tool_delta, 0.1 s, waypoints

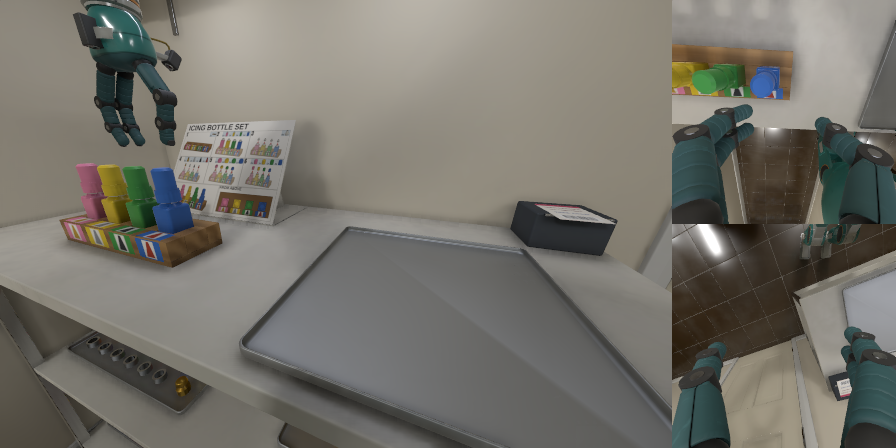R 429 -161 -66, 0 100 0, -78 0 63, 126, tips 0 -75 146, 12 74 147, -12 74 147. L -291 -11 371, 0 100 0, 94 0 -35, 69, tips 0 44 145, 12 -42 146, -12 -42 147. Base. Head 39 20. Camera 206, 0 34 94, 100 0 0

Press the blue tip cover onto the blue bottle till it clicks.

R501501499500500500500i500500500m500500500 L488514484503500499501t500501500i500499500m500499500 B500500500
